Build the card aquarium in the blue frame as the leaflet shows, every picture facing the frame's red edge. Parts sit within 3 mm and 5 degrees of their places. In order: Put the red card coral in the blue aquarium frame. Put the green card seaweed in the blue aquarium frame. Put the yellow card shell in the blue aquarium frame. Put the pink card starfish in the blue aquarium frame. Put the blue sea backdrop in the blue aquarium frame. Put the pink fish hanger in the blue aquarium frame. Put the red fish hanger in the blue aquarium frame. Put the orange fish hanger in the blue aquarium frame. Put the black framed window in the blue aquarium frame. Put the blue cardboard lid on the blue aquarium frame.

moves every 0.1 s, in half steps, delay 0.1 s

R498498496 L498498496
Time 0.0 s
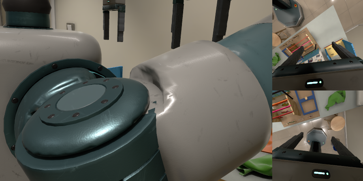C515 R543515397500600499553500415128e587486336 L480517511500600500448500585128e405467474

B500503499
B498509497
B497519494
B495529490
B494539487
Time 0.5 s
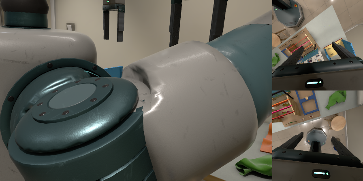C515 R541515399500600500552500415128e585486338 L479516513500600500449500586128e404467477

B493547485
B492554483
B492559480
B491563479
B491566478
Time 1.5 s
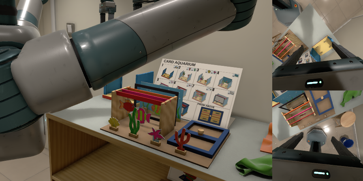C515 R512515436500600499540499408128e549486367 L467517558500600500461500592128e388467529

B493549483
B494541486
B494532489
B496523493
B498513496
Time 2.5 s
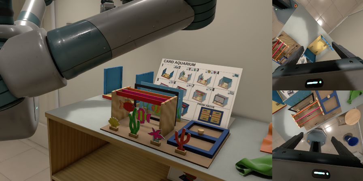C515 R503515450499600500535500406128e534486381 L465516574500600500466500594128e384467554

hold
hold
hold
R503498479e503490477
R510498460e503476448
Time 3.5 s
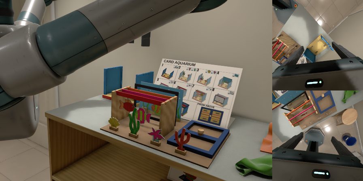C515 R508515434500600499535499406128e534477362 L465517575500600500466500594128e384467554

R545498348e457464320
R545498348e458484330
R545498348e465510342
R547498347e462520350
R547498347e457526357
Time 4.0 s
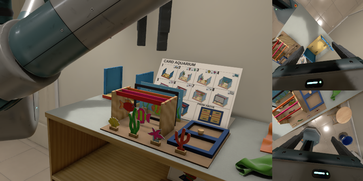C515 R517514405500600500535500406128e526471327 L465517575500600500466500594128e384467554

R546498345e446524362
R544498346e442528368
R544500346497500499500e438530374
R545500348e436532384
R545500352e432530395
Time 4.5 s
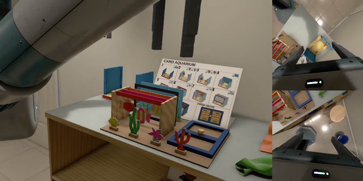C515 R526514376499600500535500406128e516477299 L465517575500600500466500594128e384467554

R543498359e433528407
R536498382e443522427
R526498409e460518450 L497498499
R514498445
R507498473
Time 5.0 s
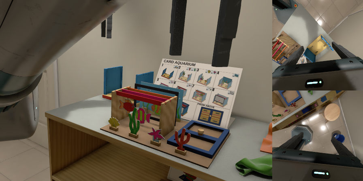C515 R533515352499600500535500406128e504482282 L465516574500600500466500594128e384467554

hold
hold
hold
hold
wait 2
R497498497
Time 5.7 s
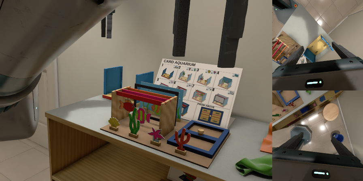C515 R534515350500600499535499406128e503483280 L465517575500600500466500594128e384467554

hold
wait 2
R497498499
L500500500501498497500
L501502502502496495500
L502504505500494491500
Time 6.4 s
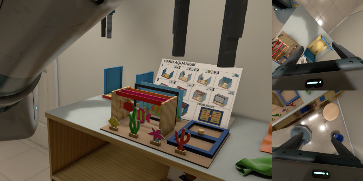C515 R533514350500600499535499406128e502483280 L465517575500600500466500594128e384467554

L502504508501492488500
L504506509502490486500
L505508511501490484500
L509508511502488481500
L511508510502486479500e471524509
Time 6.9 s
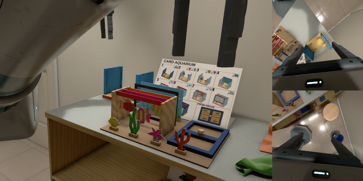C515 R533514350500600499535499406128e502483280 L466518576509600501460502592128e380470556

L516508510502484475500e467528509
L519508509500484471500e463534510
L524508509499482470500
L528508509498482466500
L533504505499482463500
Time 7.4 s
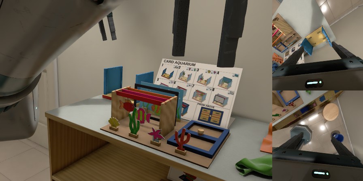C515 R533514350500600499535499406128e502483280 L470520579525597503452509587128e373476558

L538502502497482460500e462560517
L544496495494482459500
L552492489493482455500
L558484482489482452500e472578521
L564478475487484449500e477582522
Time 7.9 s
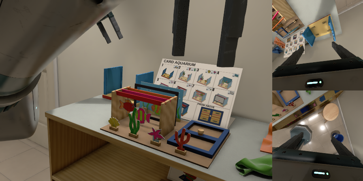C515 R533514350500600499535499406128e502483280 L478520579550587505446526580128e366488561

L567468465484486446500e481582520
L573456453481490443500e488588521
L575444442477494440500e499592522
L575432428474496437500e506600523
L573418414473502436500e517598523
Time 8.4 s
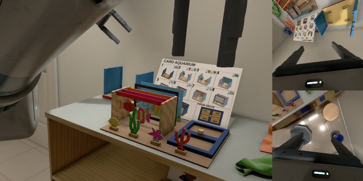C515 R533514350500600499535499406128e502483280 L492513571577563501454554571128e362504565

L569406400470506435500e529596524
L564396394472510434500e544596524
L560394400477514436500e554594522
Re500498500 L564402424491512436500e565590521
L571424463512508440500e573580520
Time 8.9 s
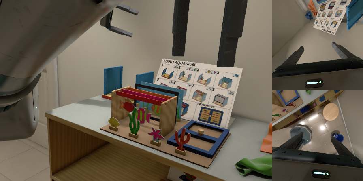C515 R533514350500600499535499406128e502483280 L505496553596525489486579559128e367522569

L580450501532500446500e576566516
L585474523549494453500e572556513
L589490525559490460500e573544511
L587498513566490461500e574536508
L588502495571492463500e576532507
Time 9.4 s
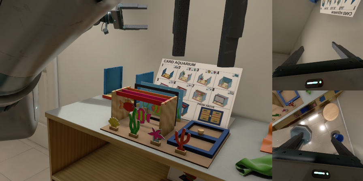C515 R533514350500600499535499406128e502483280 L521488554599495491511563577128e381535572

L589504473575494466500e584528506
L586506448579496466500e589522503
L586508423582500467500e593514501
L583512398585506465500e592510500
L581510369589512464500e606502496
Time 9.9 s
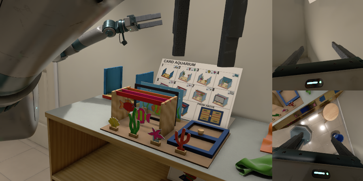C515 R533514350500600499535499406128e502483280 L538489546596477486518514597128e396539573

L582502333590520457500e624496492
L577486298586530452500e642492483
L570472272578540449500e658482474
L558466251575546448500
L539470253568548451500
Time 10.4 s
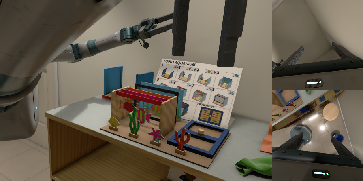C515 R533514350500600499535499406128e502483280 L553488512582465454528454584128e419539571

L520480255566548452500
L505496256567548454500
L492512262568548456500
L483530270570548457500
L475548283571548459500
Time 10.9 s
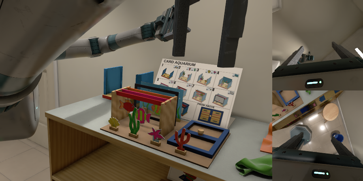C515 R533514350500600499535499406128e502483280 L557486465550473418527415545128e449529561

L468564299574548460500
L463578319575548461500
L463588341574546464500
L463598365575544466500
L464602389574544469500e570402398
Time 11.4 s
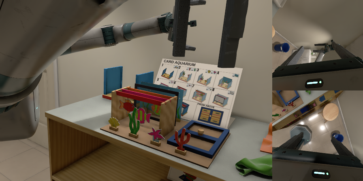C515 R533515350500600499535499406128e502483280 L551500428517509402507401492128e470513545

L468604411574542470500
L472602434573540473500
L477598455573536473500
L482592475572534476500
L488582492569532477500
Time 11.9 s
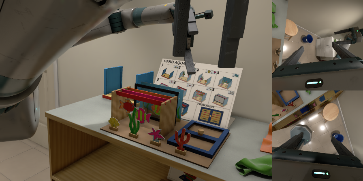C515 R533515349500600499535499406128e502483280 L546520412498553415480417449128e482495526

L494574505568530480500
L499562518565526483500e517428402
L504552527563522484500
L504540533560520486500
L504530538556518488500
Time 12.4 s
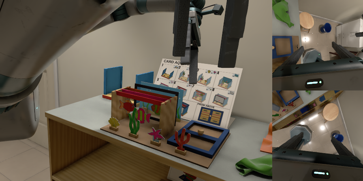C515 R533515349500600499535499406128e502482280 L546534414493584447459449424128e486480507

L508520541551516487500
L508512541548514489500
L509506540544512491500
L506500537541510492500
L507496534536508492500
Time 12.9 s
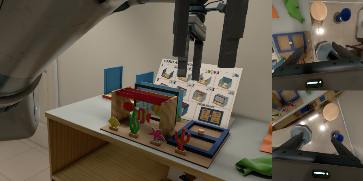C515 R533515350500600499535499406128e502482280 L548538421496597478448479417128e486471493

L505494531530506493500
L504492527526504495500
L504492523520504495500
L501492517516502497500
L501494513
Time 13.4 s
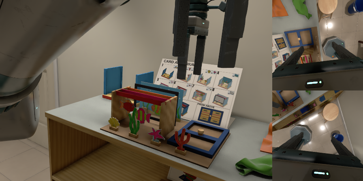C515 R533515350500600499535499406128e502482280 L549537426499600496445496417128e485467485

L500496509506500499500
hold
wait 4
L496498500
L494496501
L492496502
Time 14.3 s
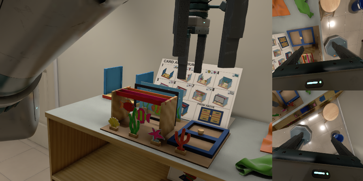C515 R533515350500600499535500406128e502482280 L550536428500600500444500417128e485466483

hold
L495498502
hold
hold
L498514501500500500485
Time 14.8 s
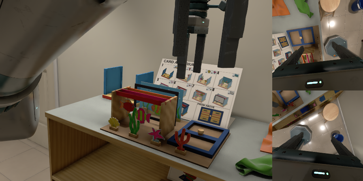C515 R533515350500600499535500406128e502482280 L549536428500600500444500417128e484465483

L498534501500500500460
L496570502500502500460e515524504
L497600503499502498460
L497628503499500498460
L499644503501500497479
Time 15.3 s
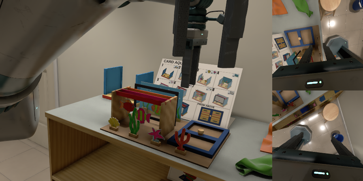C515 R533515350500600499535500406128e502482280 L549547428500600500444500417034e486468484

L498646501
L498638501
L496610500
L496582500
L496546502
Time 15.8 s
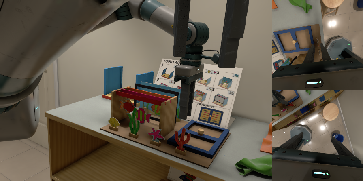C515 R534515350500600499535500406128e502482280 L549573428500600501444501417026e492479486

L496522502
hold
hold
hold
L496512502
L497528503
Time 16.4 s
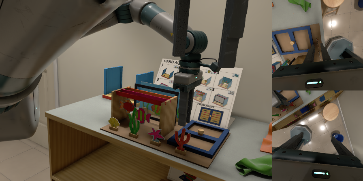C515 R533515350500600499535500406128e502482280 L549578428501600501444501417026e493482486

L497554503e514526492
L497572503e517536490
L496580502
L496578502
L496562502
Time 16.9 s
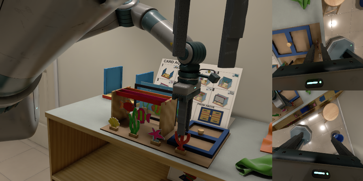C515 R533515350500600499535500406128e502482280 L549588428500600501444501417026e496486485

L496544502
L496526502
L498512501
hold
L498500501500502500474
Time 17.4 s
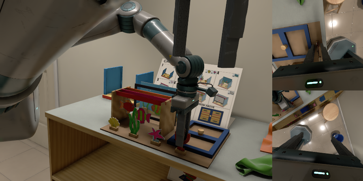C515 R533515350500600499535500406128e502482280 L549597428500600501444501417026e498491485

hold
hold
hold
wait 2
L496480502
L496458502
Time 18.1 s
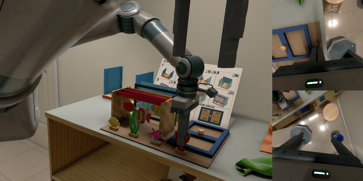C515 R533515349500600499535500406128e502482280 L549597428500600500443500418003e498492485

L497418503
L496384511
L492354526
L487342548
L481348579e442422562
